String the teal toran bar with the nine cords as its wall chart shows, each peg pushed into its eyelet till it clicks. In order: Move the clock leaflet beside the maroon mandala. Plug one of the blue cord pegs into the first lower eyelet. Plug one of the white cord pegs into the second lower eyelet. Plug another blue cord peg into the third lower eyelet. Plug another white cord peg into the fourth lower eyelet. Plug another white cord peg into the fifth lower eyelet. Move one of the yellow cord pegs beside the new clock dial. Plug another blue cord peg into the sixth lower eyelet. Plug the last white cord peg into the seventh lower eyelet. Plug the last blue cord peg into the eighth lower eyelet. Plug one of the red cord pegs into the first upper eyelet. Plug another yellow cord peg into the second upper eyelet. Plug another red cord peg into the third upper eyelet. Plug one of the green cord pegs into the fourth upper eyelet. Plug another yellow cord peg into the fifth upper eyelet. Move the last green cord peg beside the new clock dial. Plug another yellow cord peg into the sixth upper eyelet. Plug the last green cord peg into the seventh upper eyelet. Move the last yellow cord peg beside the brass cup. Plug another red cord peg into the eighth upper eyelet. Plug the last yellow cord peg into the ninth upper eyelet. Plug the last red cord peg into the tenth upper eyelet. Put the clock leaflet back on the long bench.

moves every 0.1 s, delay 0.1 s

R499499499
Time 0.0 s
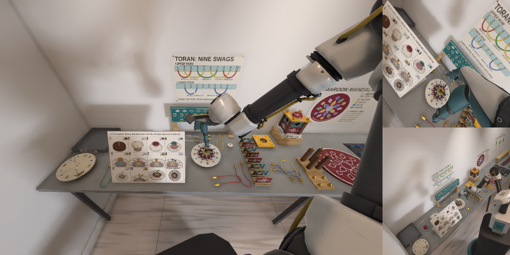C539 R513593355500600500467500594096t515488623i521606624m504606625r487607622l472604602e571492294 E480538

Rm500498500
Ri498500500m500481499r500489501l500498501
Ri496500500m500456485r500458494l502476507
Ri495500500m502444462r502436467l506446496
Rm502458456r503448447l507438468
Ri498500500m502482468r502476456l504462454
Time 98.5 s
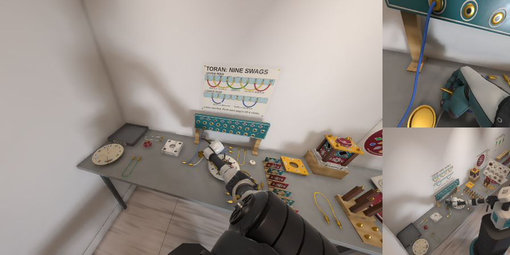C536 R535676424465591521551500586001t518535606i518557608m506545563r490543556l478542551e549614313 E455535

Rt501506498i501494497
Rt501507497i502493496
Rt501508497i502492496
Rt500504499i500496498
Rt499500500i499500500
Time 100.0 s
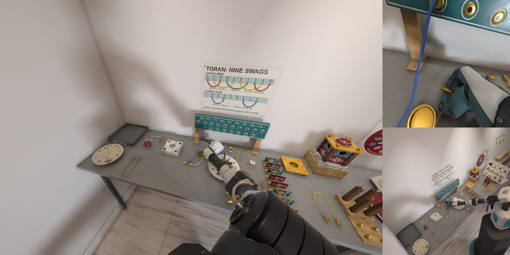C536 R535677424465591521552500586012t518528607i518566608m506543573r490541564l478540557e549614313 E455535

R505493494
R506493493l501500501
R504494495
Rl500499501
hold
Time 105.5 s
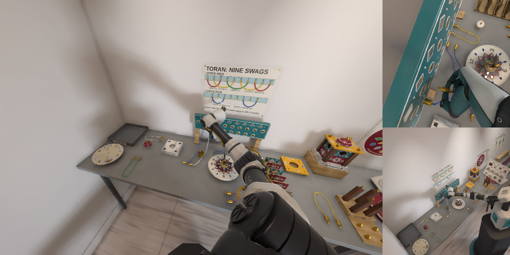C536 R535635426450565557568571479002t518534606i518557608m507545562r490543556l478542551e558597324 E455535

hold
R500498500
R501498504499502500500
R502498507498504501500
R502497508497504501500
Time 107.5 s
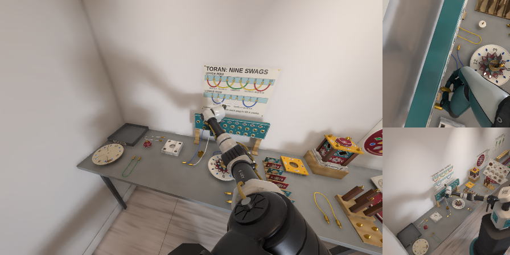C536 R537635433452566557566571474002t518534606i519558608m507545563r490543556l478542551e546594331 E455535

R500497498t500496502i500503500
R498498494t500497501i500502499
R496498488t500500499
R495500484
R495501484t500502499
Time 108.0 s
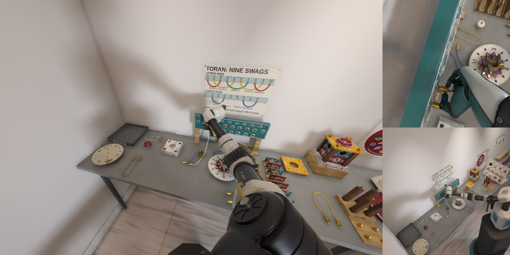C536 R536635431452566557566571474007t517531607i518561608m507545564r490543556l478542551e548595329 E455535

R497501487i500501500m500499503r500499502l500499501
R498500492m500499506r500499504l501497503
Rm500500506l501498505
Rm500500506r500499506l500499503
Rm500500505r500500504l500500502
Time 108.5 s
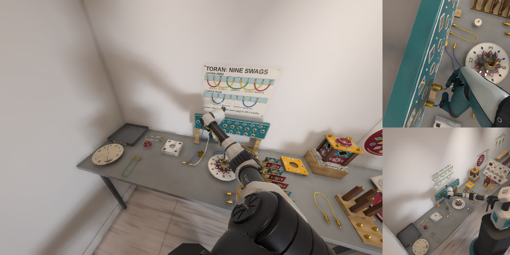C536 R534636427452566558566571474005t518533606i518562608m507544569r490542560l479539555e553597326 E455535

Rl500500502
Rr500500502
Rr500500502l501500502
R500498497
Rr500499501l500500502
Rr500499501
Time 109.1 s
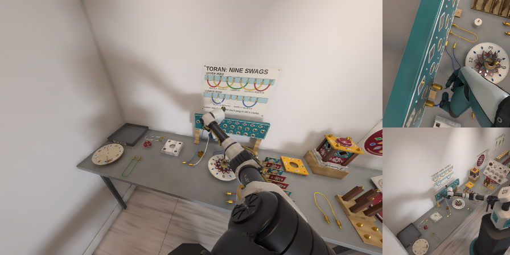C536 R534636427452566557566571474005t518533606i518562608m507544574r490541565l479539558e553597326 E455535

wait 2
Rt500505500i500495500
R500497499
Rt500504500i500495500
Ri501495500
Ri501495500
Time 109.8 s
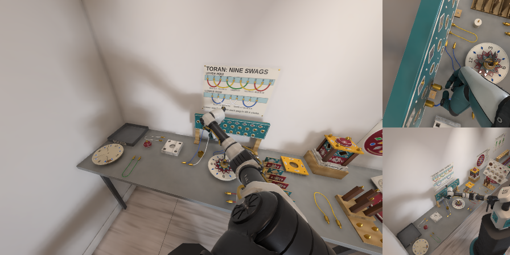C536 R535636427452566557566571474000t518537606i518557608m507544574r490540566l478539559e554597326 E455535

Rt500496500i501495499
Ri501495499
Ri500495499
Rt500499500i499500500
R499498499t500505498i500498498r500500499
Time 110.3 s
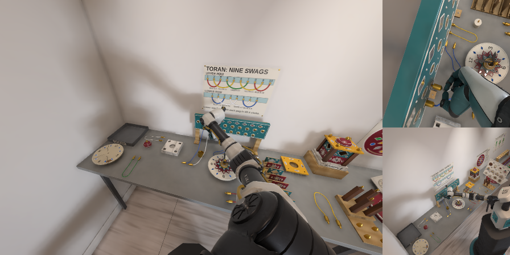C536 R535636427452566557566571474000t518534606i520550608m507544574r490540566l478539559e554597326 E455535

R500498501t501509496i501495496m500500497r500500497l501501498
R501497504t501513494i502490493
R502497506m500500497r500500497l501501497
R503496509t501511495i502491494m500500497r500500497l501500498
R503496509m500500497l500500498
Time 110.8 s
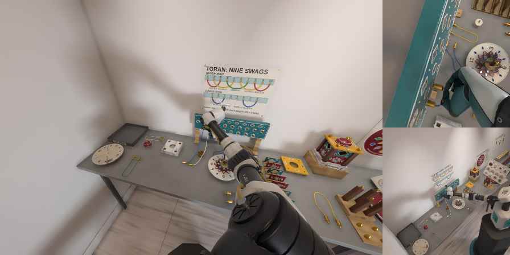C536 R535636429451566557566571474000t518538605i520549606m507544571r490540563l479540557e551597327 E455535

R503497507i502490494m500500497r500500497l500500498
R502498504m500500497l500500498
Rm500500497r500501497l500501498
Rm500500497r500501497l500501498
R501497504m500500497l500501498
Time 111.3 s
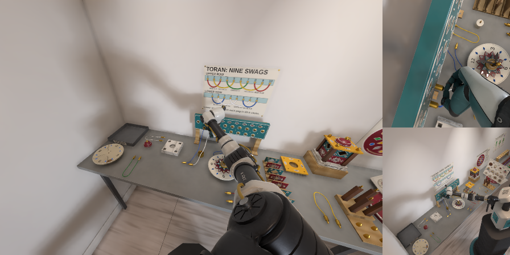C535 R536636431451566557566571474000t518539605i520549606m507544566r490540559l479540554e549596329 E455535

Rm500501498r500501498l500501498
Rm500501498
Rr499501499
R501497504500500500500r499502499
hold
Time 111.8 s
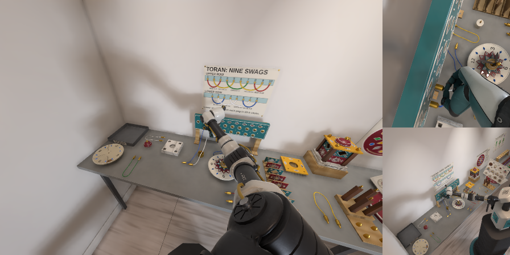C535 R536636431451566557566571474000t518539605i520549606m507545563r490542556l478542551e549596330 E455535

R501497502t501509496i502492495m500500501r500500501
R500497499501500499500t501502499i500502499m500500502r500498504l500500502
R500497497t500494501i498513501m499499506r500498507l501497505
R499497497t500491500i498514501m499499510r500498508l501498504
R502496494t500490502i498516502l500499503
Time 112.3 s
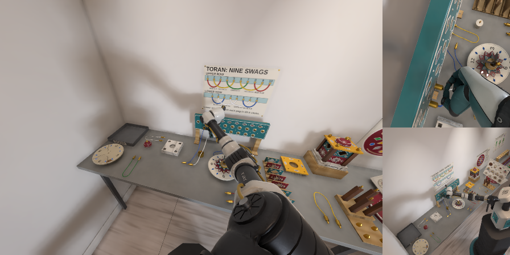C535 R535635430452566558566571474000t518538605i519552606m507545565r490541559l478541553e550597328 E455535

R504491489501499500500i499508501r500500504l500500502
R505489484502496499500i500503500m500500502r500500502
R500493482502492497500t500499500l500500502
R492501483502485494500i500499500
R483510484503478491500l501500502
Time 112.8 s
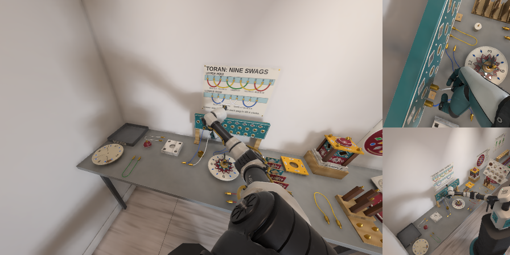C536 R536633425451566557568570478011t518529607i518566608m506544574r490540566l478540557e559596324 E455535

R476517484505471489500l501500501
R471521482507467487500
R470522481508465486500l500499501
R470522479509464486500
R470522478509464487500
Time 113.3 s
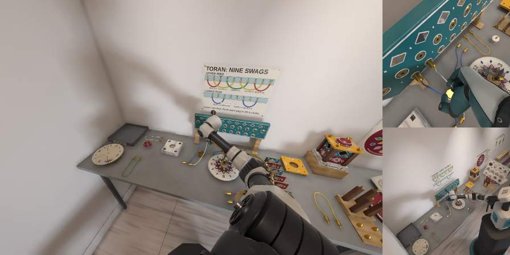C536 R525642417442572537581555519011t518528607i518566608m506544574r490540566l479539559e562603318 E455535

R469522477509464487500
R468522476510464487500
R468521475511464487500
R469521473512464488500
R469521472513464488500
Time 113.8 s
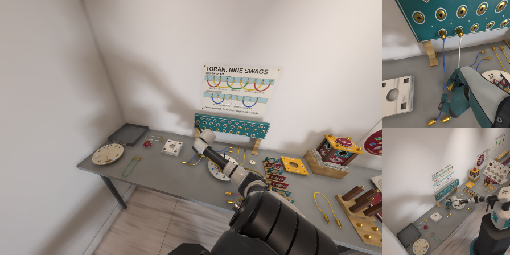C536 R510653406444582514564532570011t518528607i518566608m506544574r490540566l478539560e560613309 E455535

R469521471513465488500
R470520470513467488500
R474517473512472490500
R479513479510478492500
R487508486507486495500
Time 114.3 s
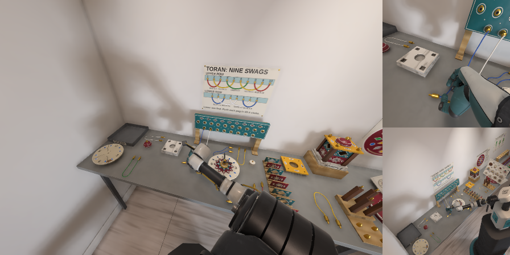C536 R497664393456590504520505598011t518528607i518566608m506544574r490540566l478539560e557622298 E455535

R493502493503493498500
hold
R499498500
hold
R499500500
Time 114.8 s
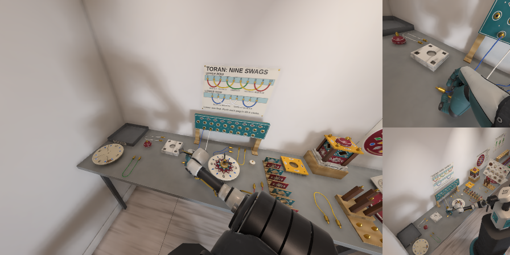C536 R494666390460592504507499600011t518528607i518566608m506544574r490540566l478539560e556624295 E455535

R498505503
R497512507
R496515509
R496515507499500501500
R496513505
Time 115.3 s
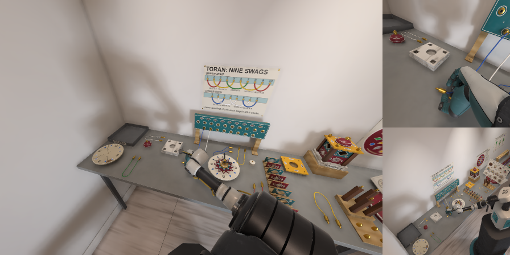C536 R493670392460592503507499600011t518528607i518566608m506544574r490540566l478539560e552625296 E455535

R497511503
R497509501
R498507499
R499506499
R499504499
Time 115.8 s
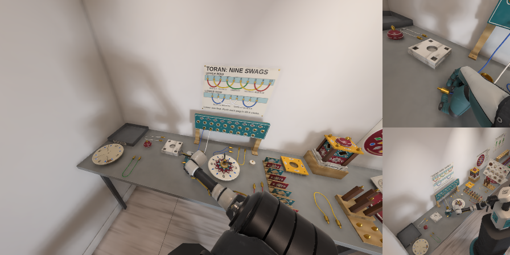C536 R492676394459591503507500600011t518528607i518566608m506544574r490540566l478539560e548626296 E455535

hold
hold
hold
Rt500505500i501495500
hold
hold
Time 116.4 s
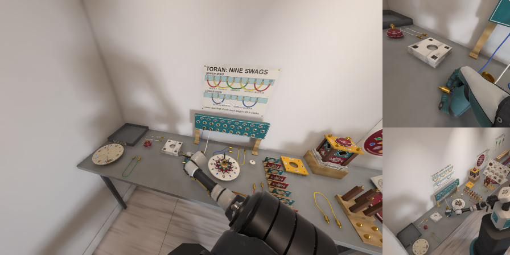C536 R491677394459591503507500600008t518530606i518564608m506544574r490540566l478539560e547626296 E455535

Ri500495500
Ri500495500
Rt499501500i500495500
Rt500499499i500499499
Rt500503497i500496497m500500498r500500498l501501498
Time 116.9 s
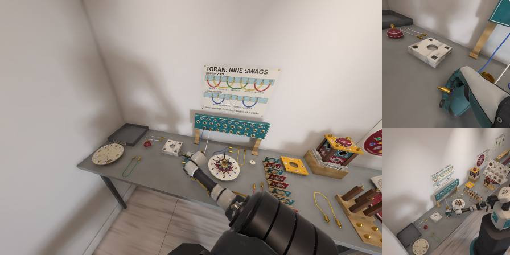C536 R491677394459591503507500600003t518533607i518558608m506544574r490540566l478539560e547626296 E455535

Rt501507496i501493496m500500497r500500497
Rt501508496m500500497l501501497
R501492500t500505499i501494498m500500497r500500497l501500497
R503480500t500502500i501496499m500500497r500500497
R505470503500502501500m500500497r500500497l500500498
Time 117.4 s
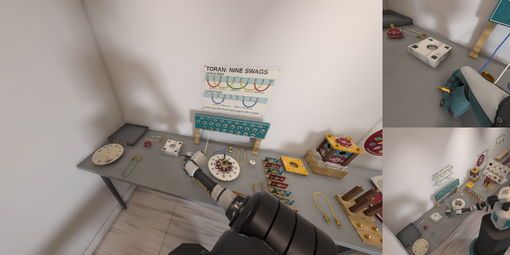C536 R492676394459591503507500600001t518534605i518557607m506544570r490540562l479540556e547626296 E455535

R506466507499505502500t500503499m500500497r500500497l500500498
R505468516496511505500m500500497l500500498
R503469529494519509500
R506471539492526512500m500501497r500501498l500501498
R511471543491531514500
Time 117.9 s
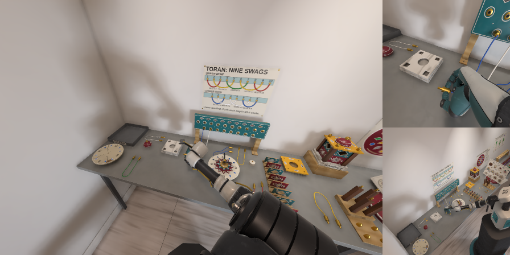C536 R494662402452587506525507597002t518534606i519558608m506544566r490540559l479540553e551622302 E455535

R520471541490533514500
R529471535489535514500r500501499l500501499
R537472526489535512500t501504498
R543474518490536510500t501505498i501494497m500500499r500501499
R545477509490534508500t501506497i501493496r499501499
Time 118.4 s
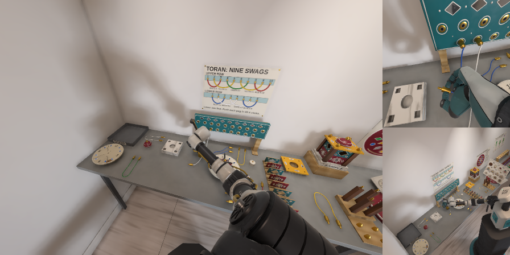C536 R506649419441578522567532567002t518534606i519558608m506545564r490541557l478541551e547614314 E455535

R545480503490533507500t501507497
R544481498491532506500t501508496i501492495r500501499
R545483495491532505500r500501499
R545484492492533504500t501509496i502491496
R545484491492534503500
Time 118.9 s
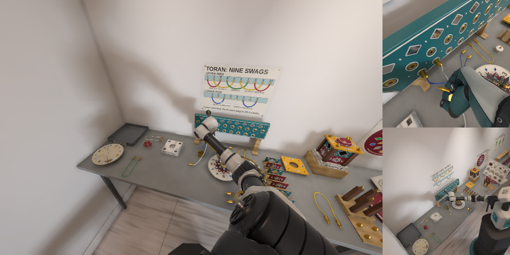C536 R528641420450576541586547518001t518534606i519557607m506545563r490543556l478541551e556605319 E455535

R541486492493530502500
R534488496494525502500
R525491503496517502500
R517494511498510501500t501506497i500493496
R509496512499505500500t500504499i499496498
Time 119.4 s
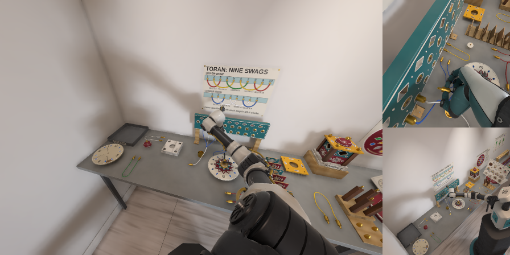C536 R545636420466579552583551478001t518534606i520557608m506545563r490543556l478541551e561598322 E455535

Rt501504498
hold
Rm500500501
R500498498
R500498499r500500501
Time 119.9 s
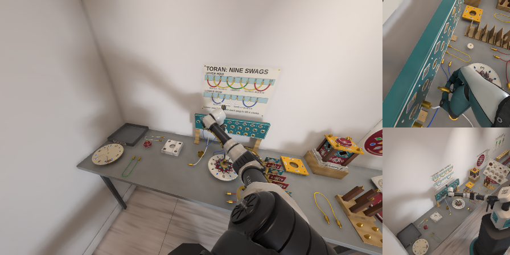C536 R547636422468579552583550475002t518534606i518557608m506545563r490543556l478541551e556598325 E455535

R501498503499502500500
R501498507499504500500
R501498508498504500500
R501498507
R501497505
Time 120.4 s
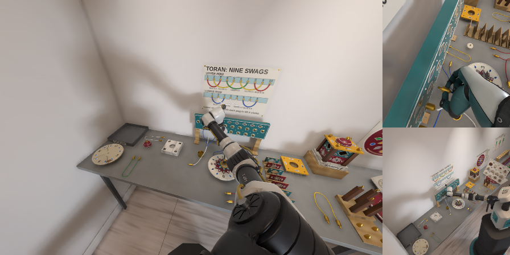C536 R548636425469580551582550471002t518534606i518557608m506545564r490543557l478541551e551597327 E455535

R501498504
R501498503
R502498503
R502497504
R502498504500501500500
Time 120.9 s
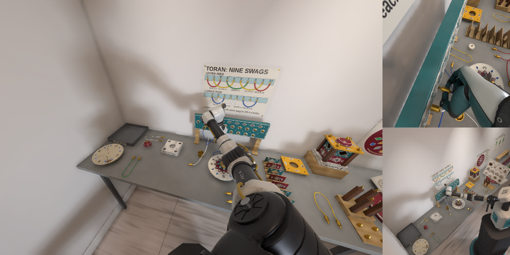C536 R548636428470580551582550471002t518534606i518557608m506545564r490543557l478541551e546595329 E455535

R501497503
Ri501494497
Rt500505498r500500499
Rt501506498i502493496m500500499
Rt501507497i502492495
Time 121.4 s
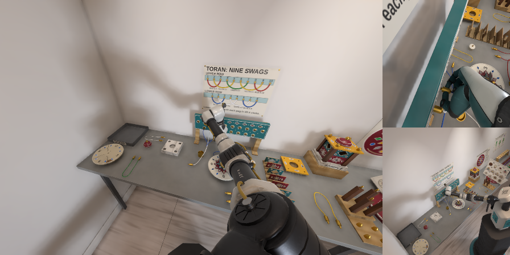C536 R549636430470580552581550470002t517534606i518557608m506545564r490543557l478541551e544594331 E455535

Rt501504499i501496498
R499498498t501500500i499500500m500500501r500500501
Rt500497500i499502500m500500501
R500498497t500496501i499503500
R499498494t500497501
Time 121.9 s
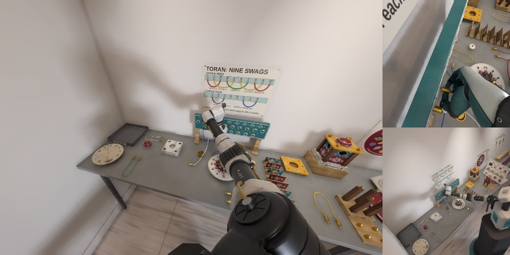C536 R549636430470580552581550470004t518533606i518559608m506545564r490543557l478541551e544594331 E455535

R497499488t500500499i500501500
R495500484t500502500i500502500m500499504r500500502l500499503
R495500483i500501500m500499506r500500503l500499504
R496500487m500499507r500500504l500499502
R497500492m500500506r500498505l501498503
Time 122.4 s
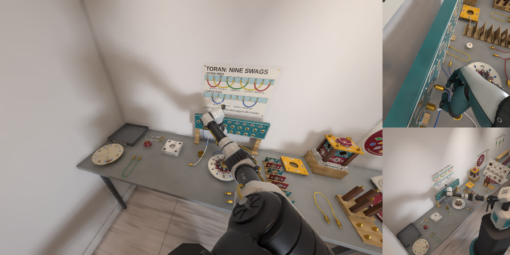C536 R547636425470580552581550470005t518532607i518562608m506544568r490542559l478540554e549597327 E455535

Rm500499503r500498504l501498503
Rm500500502r500498503
Rm500500502r500500502
Rt500505500i501495500r500500502l500501502
Rl500501502
Ri501494500
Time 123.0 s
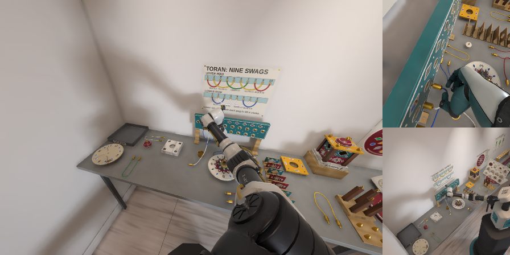C536 R547637424470580552581550470004t518533607i518561608m506543574r490541565l479538558e551598326 E455535

Ri500494500
R500498499i500495500
Rt500501500i501494499
Rt500502499i501495498
Rt500504499i501495498
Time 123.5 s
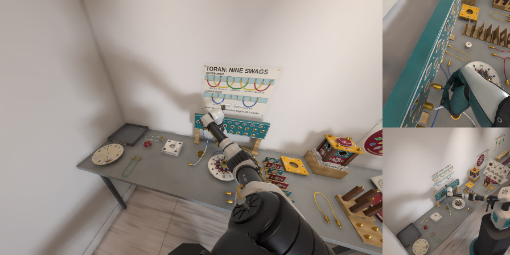C536 R547637424470580552581550470000t518538607i519553609m506543574r490540566l478539559e551598326 E455535

R500498499t500505499
R501497502t500500499i500499499
R502496505t501505497i501495496m500500499r500500499
R502496507t501510494i502490493m500500497r500500497l501500497
R502497508t501513493i502488492
